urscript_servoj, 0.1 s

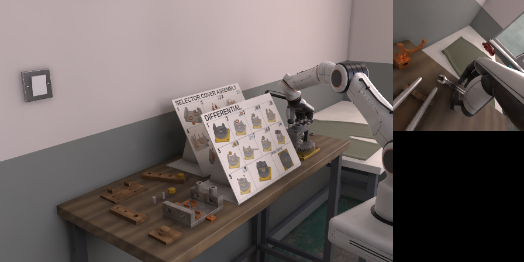R joints 21 53 56 -53 61 53, 784 -371 860, 0 -1 -100, 32 -95 0, 12, tips 25 43 154, 25 91 156, 9 62 105, -14 58 93, -31 55 84. Torso joints 441. Base. Camera -462 1140 1457, 77 -57 -29, -60 -80 -2
servoj([0.3608, 0.9179, 0.9778, -0.9292, 1.0652, 0.9179])
rq_move(232)
set_thumb([0.025, 0.043, 0.154])
set_index([0.025, 0.091, 0.156])
set_middle([0.009, 0.062, 0.105])
set_ring([-0.014, 0.058, 0.093])
set_little([-0.031, 0.055, 0.084])
set_torso([0.441])
set_base([0.000, 0.000, 0.0000])

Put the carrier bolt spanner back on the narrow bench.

servoj([0.3613, 0.9142, 0.9736, -0.9278, 1.0725, 0.9093])
set_index([0.024, 0.091, 0.156])
set_middle([0.009, 0.062, 0.106])
set_little([-0.030, 0.055, 0.084])
set_base([0.000, 0.000, 0.0001])
